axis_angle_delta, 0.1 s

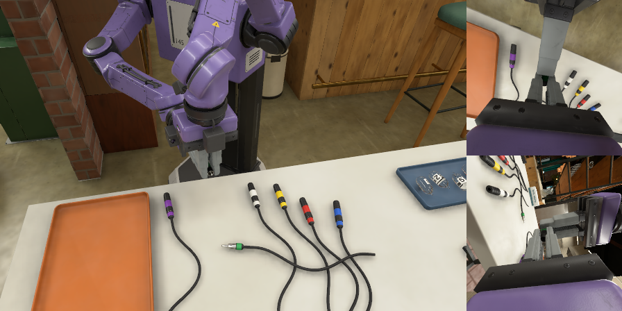R 533 329 84, 56 83 0, 0 0 100, 13. L 549 355 90, 0 0 -100, -82 57 0, 13. Camera 898 625 524, -63 -39 -67, -54 84 1

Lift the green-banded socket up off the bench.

right position: 0.0 0.0 0.0; rotation: -0.95 0.25 0.20 0.1; gripper: 0.0
left position: 0.0 -0.1 0.0; gripper: 2.8
